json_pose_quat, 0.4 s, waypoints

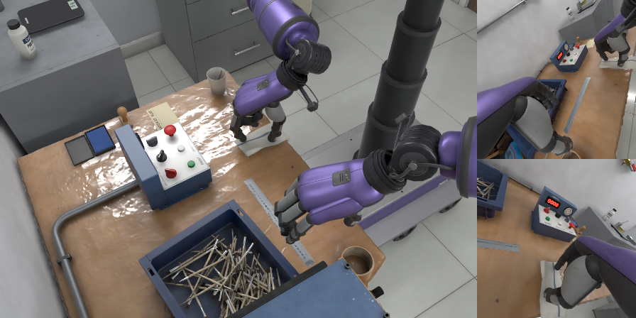R 573 -45 26, 0 0 -100, 85 -53 0, 41, tips 26 35 217, 26 128 219, 11 76 130, -17 71 116, -38 68 104. L 631 360 157, 0 0 -100, -82 57 0, 112, tips 26 -13 218, 37 -151 219, 7 -151 219, -22 -152 213, -48 -156 191. Camera 1043 774 1129, -27 -55 -79, -87 50 -5
{"right": {"position": [0.573, -0.045, 0.026], "rotation": [0.000, 0.875, 0.484, -0.001], "gripper": 0.041, "thumb": [0.026, 0.035, 0.217], "index": [0.026, 0.128, 0.219], "middle": [0.011, 0.076, 0.130], "ring": [-0.017, 0.071, 0.116], "little": [-0.038, 0.068, 0.104]}, "left": {"position": [0.631, 0.360, 0.157], "rotation": [0.000, 0.464, -0.886, 0.001], "gripper": 0.112, "thumb": [0.026, -0.013, 0.218], "index": [0.037, -0.151, 0.219], "middle": [0.007, -0.151, 0.219], "ring": [-0.022, -0.152, 0.213], "little": [-0.048, -0.156, 0.191]}}

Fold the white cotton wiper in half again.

{"right": {"position": [0.576, -0.045, 0.024], "rotation": [-0.001, 0.872, 0.490, 0.002], "gripper": 0.042, "thumb": [0.027, 0.035, 0.218], "index": [0.026, 0.130, 0.219], "ring": [-0.018, 0.071, 0.115], "little": [-0.037, 0.068, 0.105]}, "left": {"position": [0.632, 0.360, 0.157], "ring": [-0.022, -0.153, 0.213]}}
